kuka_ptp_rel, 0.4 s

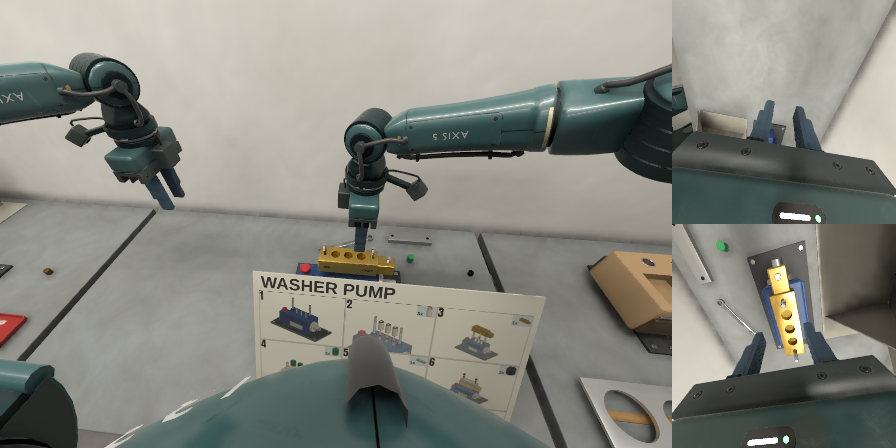R joints 104 10 -111 86 -74 73 -20, 466 -2 210, 0 0 -100, -100 0 0, 54. L joints 120 62 -122 94 -77 84 -62, 468 373 269, 0 1 -100, 100 0 0, 28. Torso joints 479. Base. Head 6 45. Camera 110 9 590, 70 8 -71, 11 -99 0

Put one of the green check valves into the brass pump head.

R: PTP_REL {A1 -2.59, A2 8.07, A3 -0.94, A4 -6.97, A5 -1.25, A6 1.48, A7 -14.19}
L: PTP_REL {A1 0.03, A2 0.16, A3 -0.01, A4 0.06, A5 -0.03, A6 -0.01, A7 -0.08}
